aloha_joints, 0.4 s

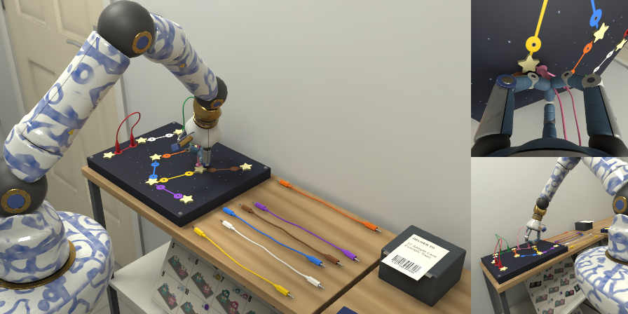R joints 22 38 28 105 19 31 -81, 568 107 60, 19 45 -87, 39 78 49, 1, tips 0 -7 129, 9 5 132, -8 4 132. Torso joints 544. Base. Camera -247 -901 788, 59 63 -50, 72 -69 -2
[0.388, 0.662, 0.494, 1.824, 0.337, 0.537, -1.405, 0.01, 0.000, -0.007, 0.129, 0.009, 0.005, 0.132, -0.008, 0.004, 0.132, 0.544, 0.000, 0.000, 0.000]

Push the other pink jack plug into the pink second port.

[0.370, 0.694, 0.479, 1.821, 0.325, 0.514, -1.402, 0.00, 0.000, -0.004, 0.128, -0.004, -0.002, 0.124, 0.004, -0.003, 0.123, 0.543, 0.000, 0.000, 0.000]
